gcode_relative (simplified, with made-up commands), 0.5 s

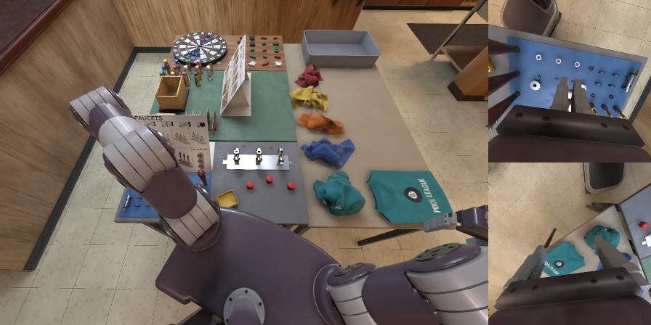R 322 -432 360, 0 0 -100, 0 100 0, 94. L 133 472 122, -16 -5 -99, -41 91 2, 12. Base. Head 25 60. Camera 1 29 920, 45 21 -87, 42 -91 0

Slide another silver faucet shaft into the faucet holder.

T1 G91 G1 X0.0 Y-0.3 Z-0.1
T2 G91 G1 X89.6 Y-98.5 Z40.8 A0.0 B0.0 C0.0 S9.2
